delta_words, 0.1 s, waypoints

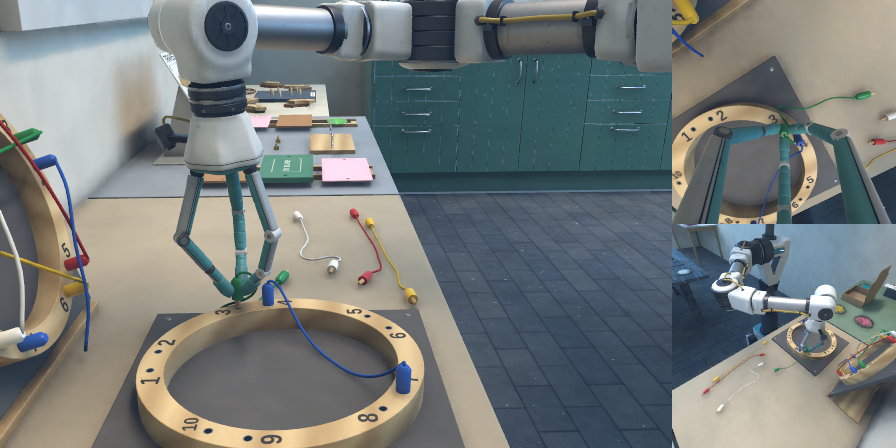R -114 314 703, 4 100 4, 85 -6 52, 9, tips 0 -12 199, 9 7 199, -7 5 198. Base. Camera 1145, 0 32 95, 100 0 0

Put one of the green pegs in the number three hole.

R down 7 close 9t500509497i489492496m510494496 B500499500
